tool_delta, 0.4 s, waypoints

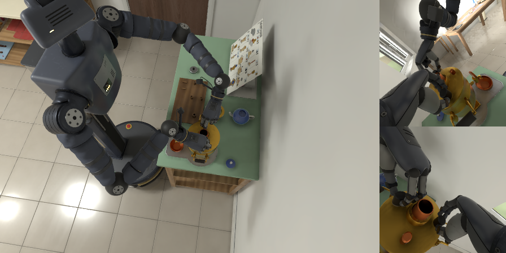R 71 1060 368, 20 98 -4, 96 -20 -21, 20, tips 15 28 124, 24 64 125, 7 64 125, -10 42 56, -22 42 51. L 94 1061 489, -7 98 -19, 36 21 91, 20, tips 15 -30 124, 23 -65 125, 5 -64 125, -10 -43 55, -22 -42 51. Base. Camera 1313, 1 92 40, 100 -1 0

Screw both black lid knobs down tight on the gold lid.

R499500499499494521485t501513497i498493498m499494497r500500500l501499500 L500499499500505522486t499491497i499507498m501505498r500500500l500500500
